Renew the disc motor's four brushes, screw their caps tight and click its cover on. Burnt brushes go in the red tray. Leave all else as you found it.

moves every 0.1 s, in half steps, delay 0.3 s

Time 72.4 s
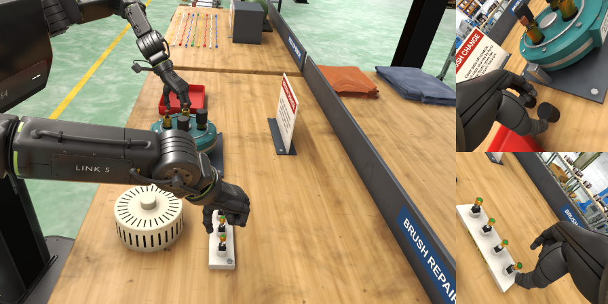C534 R505620360500600500591500542030t513510605i512569605m505537562r491533556l482533550e413562337 L465629489500600500413500549041t513487604i520434606m505434605r492466555l482467550e407565564

L552408402497606501500
L563432381497606501500
L569458366498602499500
L571480361496594498500e634480335
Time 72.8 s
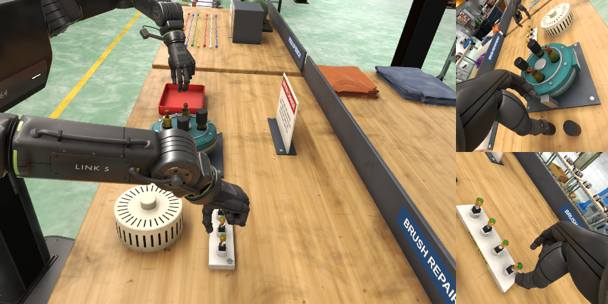C534 R505620361500600500591500542030t513510605i512569605m505537562r491533556l482533550e413562337 L469604483500600501456499590041t513487604i520434606m505434605r492466555l482467550e413558560

L562508378496586498500e612500336
L546534405498578499500e587518350
L527556440498566499500e558536388
L512570470498556499500e538544420
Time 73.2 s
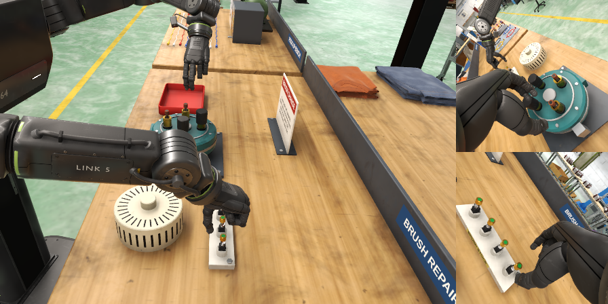C534 R505620360500600500591500542030t513510605i512569605m505537562r491533556l482533550e413562337 L481596463499600501513499599041t513487604i520434606m505434605r492466555l482467550e436551539

L503566493499538497500e521538455
L497554501t500499500i500502500m500501500
L497534503t500495500i500505500m500505500
Li500505500
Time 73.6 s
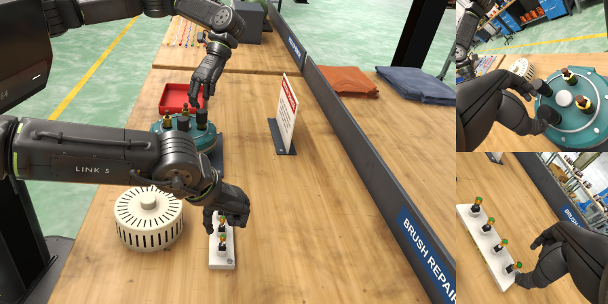C534 R505620360500600500591500542030t513510605i512569605m505537562r491533556l482533550e412562337 L488601450499600500549500587041t513487604i520434606m505434605r492466555l482467550e448555518

Lt500495500i500506500m500505500
Lt500496500i500506500m500505500
Lt499496500i500506500m500505500
Lt499499500i500506500m500505500
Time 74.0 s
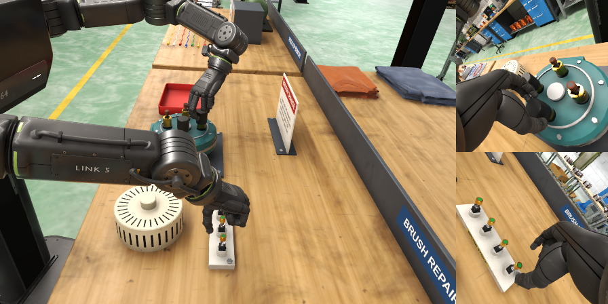C534 R505620360500600500591500542030t513510605i512569605m505537562r491533556l482533550e412562337 L488610449500600500559500580034t513484605i520438606m505438605r492466555l482467550e450558516

Lt500497499i500502499m500501499
Lt502482495i499509497m500508497r500500499l501500498
L499498502500498500500t503469488i498515494m499514493r500500497
L499498502500492500500t504463484i497518493m499517492
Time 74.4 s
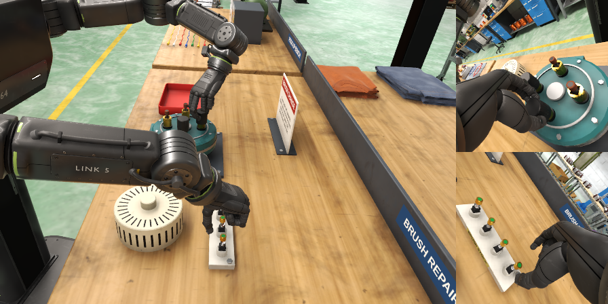C534 R505620360500600500591500542030t513510605i512569605m505537562r491533556l482533550e413562337 L488610449500600500559500581026t513482605i520444606m505443606r492466555l482467550e450558516

L497498501500484500500t504465484i497518493r500500498l501500498
L498498499500472500500t504465484i497519493m499518492r500500498
L498498499500458500500t505465484r500500498l500500498
L498498499500440500500m500518492r500500498l500500498e483486541
L498498499498422499500
